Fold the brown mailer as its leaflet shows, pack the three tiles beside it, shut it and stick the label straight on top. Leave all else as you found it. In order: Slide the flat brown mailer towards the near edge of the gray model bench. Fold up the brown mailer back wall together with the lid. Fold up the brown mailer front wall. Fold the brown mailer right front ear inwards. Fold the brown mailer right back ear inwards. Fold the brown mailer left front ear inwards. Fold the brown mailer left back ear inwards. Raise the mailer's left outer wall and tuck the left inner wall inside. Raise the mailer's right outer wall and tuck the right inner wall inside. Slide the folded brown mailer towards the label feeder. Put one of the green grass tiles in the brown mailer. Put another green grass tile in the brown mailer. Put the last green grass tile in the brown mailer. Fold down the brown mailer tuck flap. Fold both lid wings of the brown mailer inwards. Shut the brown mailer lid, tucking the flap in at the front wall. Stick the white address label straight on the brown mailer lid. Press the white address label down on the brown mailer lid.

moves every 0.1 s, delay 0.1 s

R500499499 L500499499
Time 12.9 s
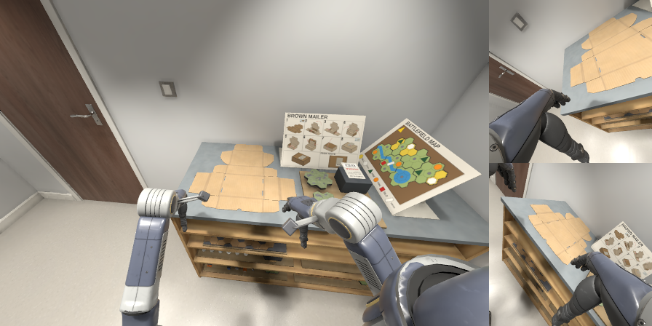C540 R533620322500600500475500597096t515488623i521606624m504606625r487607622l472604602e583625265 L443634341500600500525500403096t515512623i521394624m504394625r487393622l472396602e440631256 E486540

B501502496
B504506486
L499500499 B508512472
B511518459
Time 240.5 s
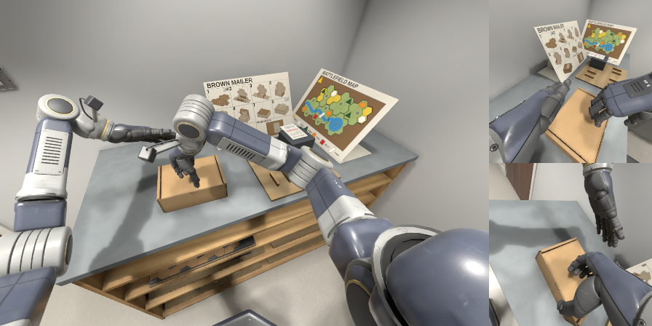C543 R454597338512599490425515564060t515509624i521584625m504585625r487585622l472587609e537579331 L429588354556578471463492407030t556396574i527356597m504346602r483355598l460378585e400586279 E480543

R499496479500483500500 L491496500519499501500
R499496479499483500500 L492496501519499501500
R499496480499484500500 L492497501519500501500
R499496480500484500500 L492497501518500501500
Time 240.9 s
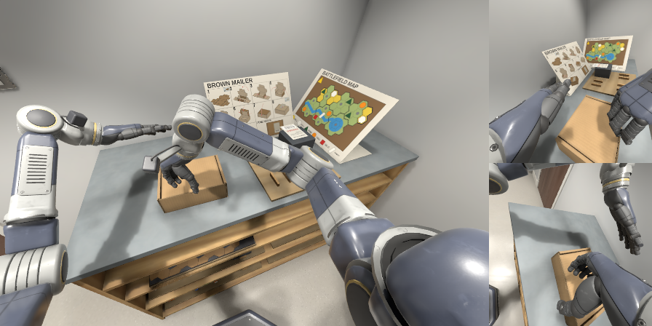C543 R454595329515599493411516543060t515509624i521584626m504584625r487585622l472587609e537579331 L425586355554584495464519409030t556396574i527356597m504346602r483355598l460378585e398594273 E481543

R499496480500483500500 L491497500518500501500
R499497485500488500500 L494498500514500501500
R500498493500495500500
hold
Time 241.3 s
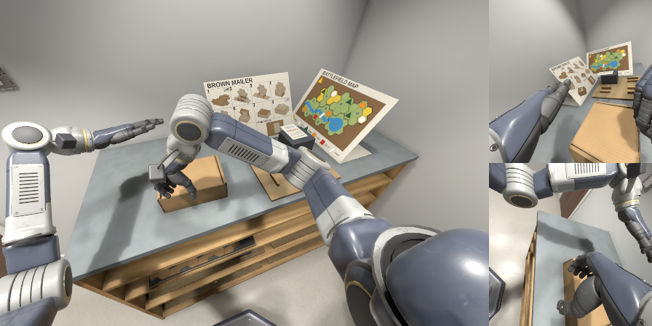C543 R453594321516599497404516522060t515509624i521584626m504584625r487585622l472587609e535579331 L421585357553583517463541416030t556396574i527356597m504346602r483355598l460378585e399601268 E481543

hold
hold
R501500499
hold
R501500498 L502499498
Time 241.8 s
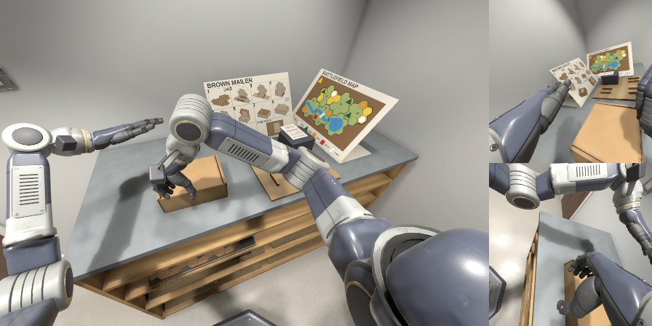C543 R453594321516599497404517521060t515509624i521584626m504584625r487585622l472587609e535579330 L421585357553583517463541417030t556396574i527356597m504346602r483355598l460378585e399601268 E481543

hold
hold
Li500499498
Lt504502501i499501501m500502502
Lt520521513i496510510m499522517r500511510l500502502
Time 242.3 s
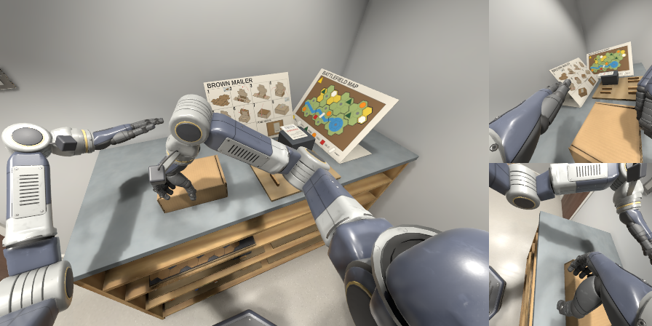C543 R453594321516599497404517521060t515509624i521584626m504584625r487585622l472587609e535579330 L422585357553583517463541417030t556396574i527356597m504346602r483355598l460378585e399601268 E481543

Lt521551532i492521519m500576520r502552523l503523516
Lt497579545i490531522m501603486r506593502l512565512
Lt452592539i492529518m503583456r507590462l517579482
Lt441572521m502538453r505553447l513558459
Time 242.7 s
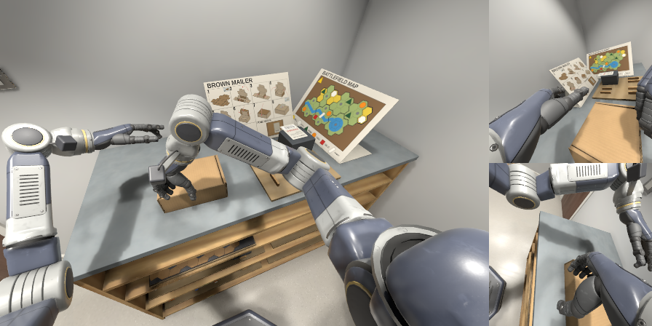C543 R453594321516599497404517521060t515509624i521584626m504584625r487585622l472587609e535579330 L422585357553583517463541417027t576440603i519375614m504419622r485407620l465403602e399601268 E481543

Lt455540504r502514462l509522463
Lt480518497l505502485
Lt493507498m500500498l502500495
Lt497503499
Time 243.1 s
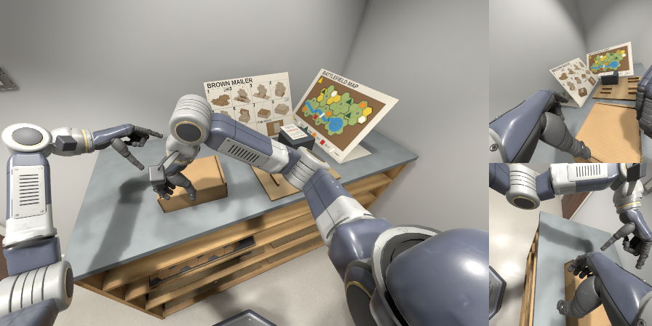C543 R453594321516599497404517521060t515509624i521584626m504584625r487585622l472587609e535579330 L422585357553583517463541417069t518509624i515394623m506456575r490459567l478462562e399601268 E481543

R501499497500498500500 L500499499503500500500t498490501i500512502
R500498489500491500500 L496498500510500501500t499488501i500518502l500500499
R499496482500485500500e495498500 L492497501516500501500t500489501i500516501
R499495479500484500500e494497500 L491497501519499501500t500489500i500512500
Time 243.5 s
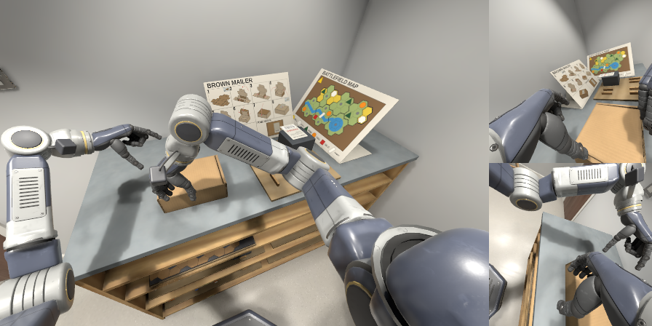C543 R453594319516599498403517515060t515509624i521584626m504584625r487585622l472587609e534579330 L421585357552582523463546420058t515504625i515405625m506456575r490460566l479461560e399603267 E481543

R499496479500484500500e494497500 L491498500519499501500t500488500i500512500
R499496479499483500500 L492498501519500501500t500488500i500512500
R499496480499483500500 L492497501519500501500t500489500i500505500
R500496480500483499500 L492498501519500502500t500490500i500505500
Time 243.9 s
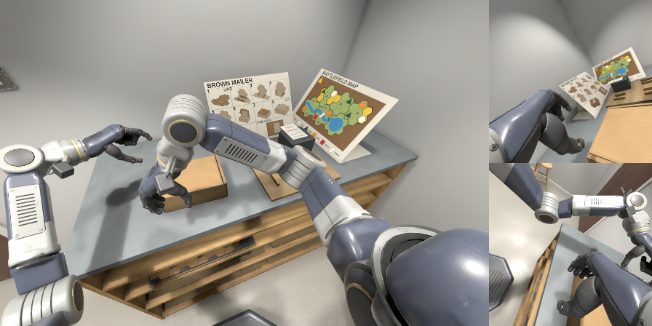C543 R452592310517599502402517490060t515509624i521584626m504584625r487585622l472587609e532578330 L416584359551573546462567436037t515491624i515421625m506456575r490460566l479461560e402609263 E481543

R500496482500486499500 L493499501516500501500t500498500i500504500m500500499
R500497490500492500500 L497499501509500500500t500502500i500501500m500500499
R501499497 Lt500501500i500501500
Lt500493499i500506499r500500499l500500499
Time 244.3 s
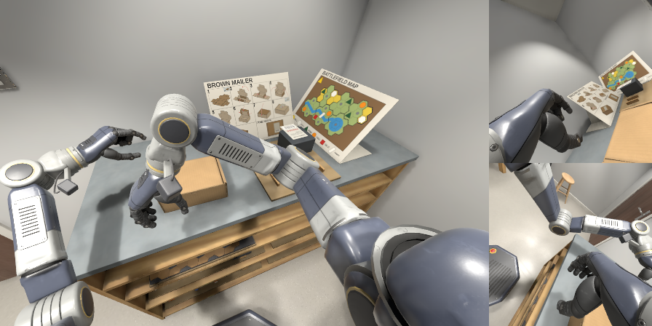C543 R452590304517598505406518471060t515509624i521584626m504584625r487585622l472587609e528578330 L413583360550561561461579452028t515485625i515425625m506456574r490460566l479461560e406613262 E481543

Lt500495500i500501500m500500501r500501500l500499500
Lt500495499i500505499m500501500r500500499 B501499497
Lt500500501i500497500m500500501r500500501 B504496486
Lt500501500 B508492471
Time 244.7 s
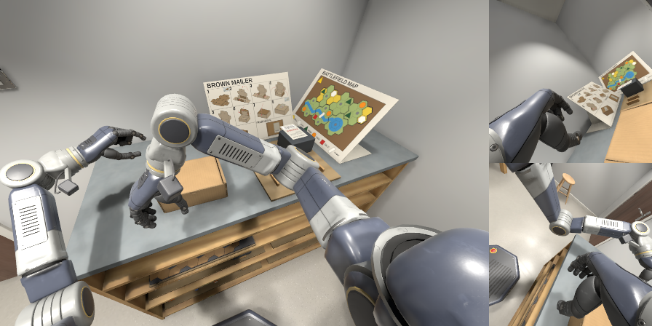C543 R452590304517598505406518471060t515509624i521584626m504584625r487585622l472587609e528578330 L413583360550561561461579453023t515480624i515428625m506457574r490460566l478461559e406613262 E481543

Ll500501500 B511490462
B510491466
B505495482
B501499495
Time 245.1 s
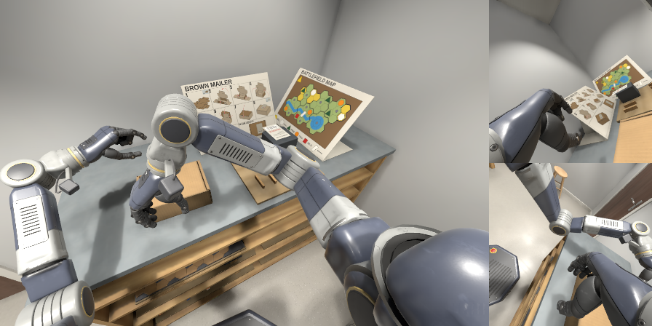C543 R452591304517598505406517471060t515509624i521584626m504584625r487585622l472587609e528578329 L413583360550562561461579452025t515481624i515426625m506456575r490460566l478461560e405613261 E480543

L497497493501499500500l501500500 B500500499
R498499496 B500500497
B501499495
B502498493
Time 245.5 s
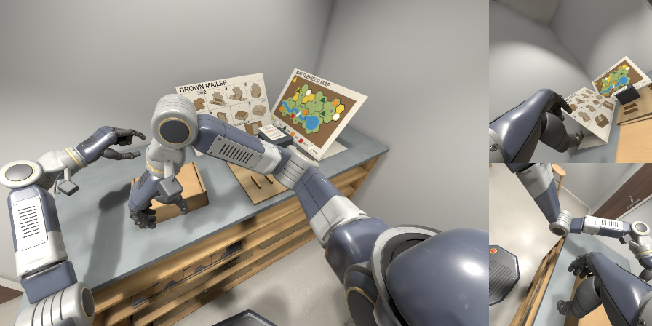C543 R452590304517598506406518471060t515509624i521584626m504584625r487585622l472587609e528578331 L413583360549561562461579452025t515481624i515426625m506456575r490460566l479461560e406614262 E481543

B503497491
B503497490
B504497489
B504497488
